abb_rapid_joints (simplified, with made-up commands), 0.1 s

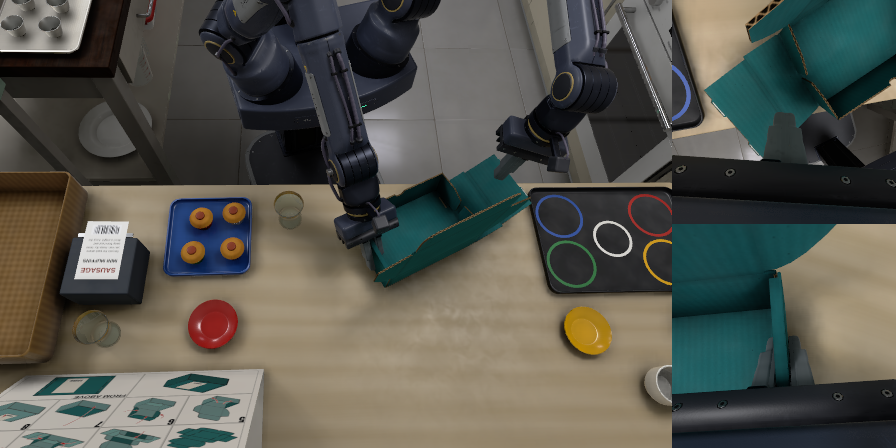R joints -43 50 -36 100 14 9 -3, 585 -65 22, 56 8 -83, 14 -99 0, 9. L joints 15 32 26 80 -22 72 -14, 523 208 132, 1 -21 -98, -47 -86 19, 0. Torso joints 480. Base. Camera 834 -274 875, -37 17 -91, 32 94 5
T_ROB_R: MoveAbsJ [-43.0,50.3,-36.4,99.6,13.6,8.6,-2.6], v10, fine, tool0;
T_ROB_R: g_MoveTo 9.4;
T_ROB_L: MoveAbsJ [15.3,31.9,25.6,80.1,-22.0,72.4,-14.2], v10, fine, tool0;
T_ROB_L: g_MoveTo 0.0;
Set_torso [480.3];
Set_base [0.0,0.0,0.0];

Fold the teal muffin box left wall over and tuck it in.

T_ROB_R: MoveAbsJ [-42.1,51.8,-35.4,100.3,14.1,5.6,-2.4], v80, fine, tool0;
T_ROB_R: g_MoveTo 7.1;
T_ROB_L: MoveAbsJ [17.3,30.6,23.7,79.9,-19.4,72.4,-4.9], v150, fine, tool0;
